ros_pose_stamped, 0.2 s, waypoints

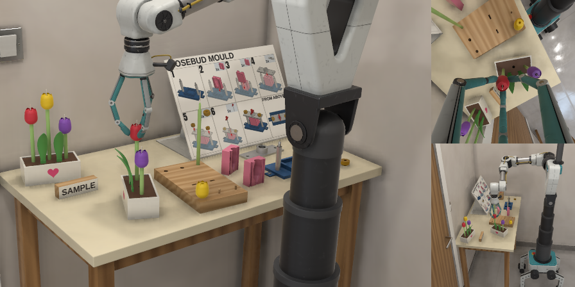R 498 85 181, 1 0 -100, -36 93 0, 25, tips 0 -20 198, 16 9 199, -16 9 199. Camera -847 1065 785, 69 -64 -36, -67 -74 4
pose: {position: {x: 0.4976, y: 0.0851, z: 0.1809}, orientation: {x: -0.184, y: 0.983, z: 0.002, w: 0.003}}
gripper: {position: 0.0255}
thumb: {thumb_x: 0.0000, thumb_y: -0.0203, thumb_z: 0.1985}
index: {index_x: 0.0158, index_y: 0.0092, index_z: 0.1988}
middle: {middle_x: -0.0164, middle_y: 0.0092, middle_z: 0.1986}

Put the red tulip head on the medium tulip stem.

pose: {position: {x: 0.4975, y: 0.0850, z: 0.1801}, orientation: {x: -0.182, y: 0.983, z: 0.000, w: 0.003}}
gripper: {position: 0.0112}
thumb: {thumb_x: 0.0000, thumb_y: -0.0181, thumb_z: 0.1979}
index: {index_x: 0.0132, index_y: 0.0079, index_z: 0.1977}
middle: {middle_x: -0.0139, middle_y: 0.0079, middle_z: 0.1974}
